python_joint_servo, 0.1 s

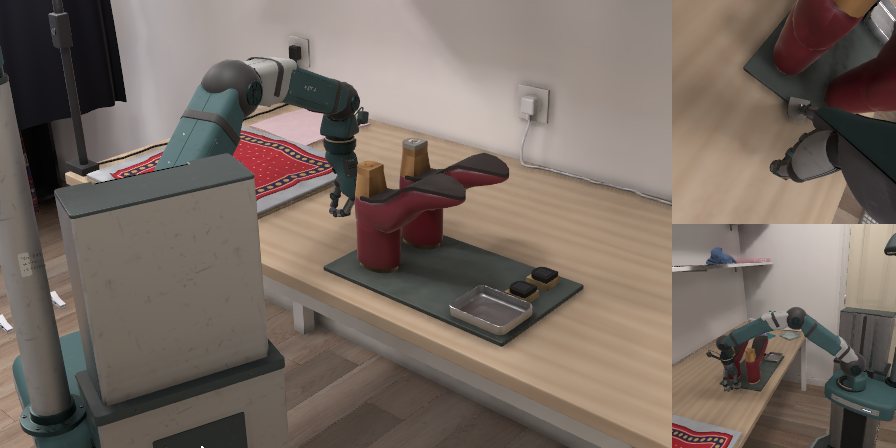R joints 58 43 72 68 112, 405 -503 64, 57 14 -81, -80 -11 -59, 41, tips 15 42 124, 26 144 97, 4 53 125. Torso joints 490. Base. Camera -1163 276 852, 81 -40 -43, -46 -89 -4
arm.servo_j([1.012, 0.748, 1.263, 1.184, 1.954])
arm.gripper.move(0.041)
arm.move_thumb(0.015, 0.042, 0.124)
arm.move_index(0.026, 0.144, 0.097)
arm.move_middle(0.004, 0.053, 0.125)
torso.move(0.490)
base.move(0.000, 0.000, 0.000)

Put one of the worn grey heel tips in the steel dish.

arm.servo_j([1.001, 0.768, 1.235, 1.192, 1.957])
arm.gripper.move(0.040)
arm.move_index(0.027, 0.142, 0.099)
arm.move_middle(0.004, 0.054, 0.125)
